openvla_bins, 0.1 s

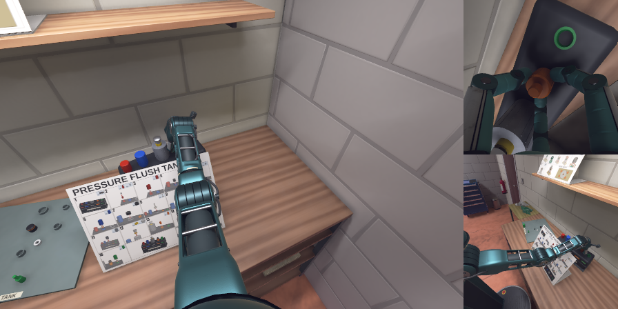R -220 -38 870, -15 46 88, 42 83 -36, 28, tips 0 -22 152, 19 11 152, -19 11 152. Base. Camera 745, 0 -71 -70

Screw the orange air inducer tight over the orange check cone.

128 128 128 128 128 128 50 128 127 128 128 129 128 128 129 128 128 128 128
